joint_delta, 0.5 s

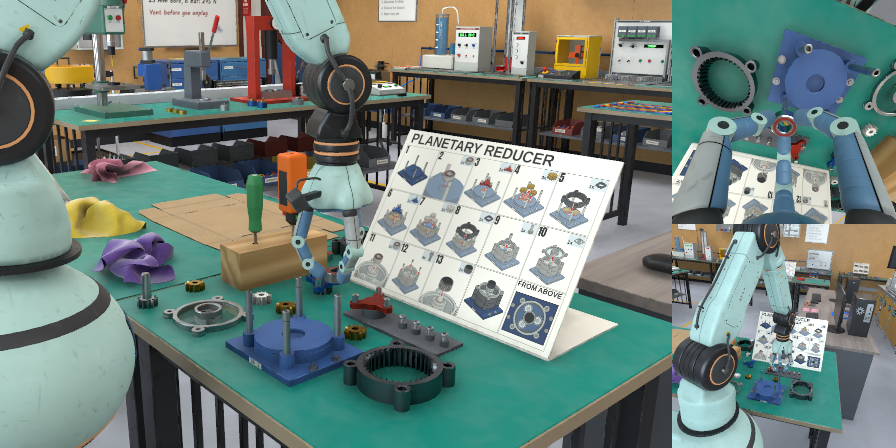R joints 20 25 126 2 25 -98, 363 -136 131, 0 -1 -100, 24 97 -1, 25, tips 0 -20 146, 18 11 145, -18 10 146. Torso joints 319. Base. Camera -235 -821 452, 63 73 -27, 75 -66 0

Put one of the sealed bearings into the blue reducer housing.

R451557582518365459485t500519490i476486486m524486486 B500500500
